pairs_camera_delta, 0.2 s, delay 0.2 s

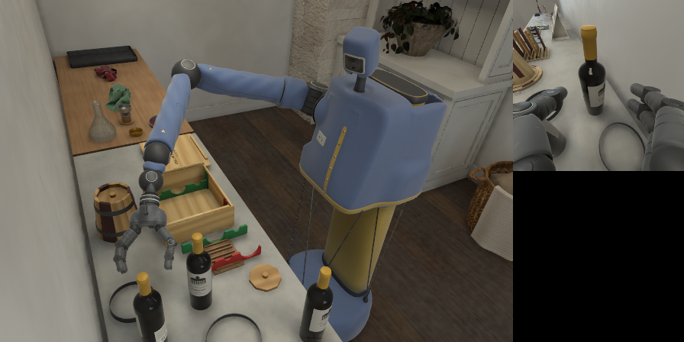R -322 269 1085, 6 90 -43, -100 5 -3, 108, tips 0 -66 177, 15 64 178, -15 64 178. Base. Camera 1101, 5 -81 -59

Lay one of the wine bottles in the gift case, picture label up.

position x=-17 y=+71 z=+47 rotation rx=-12.7 ry=-16.4 rz=-10.5 grip=+1 thumb thumb_x=+0 thumb_y=+0 thumb_z=+0 index index_x=+0 index_y=+0 index_z=+0 middle middle_x=+0 middle_y=+0 middle_z=+0 | base forward=+0 left=+0 turn_left=-0.1
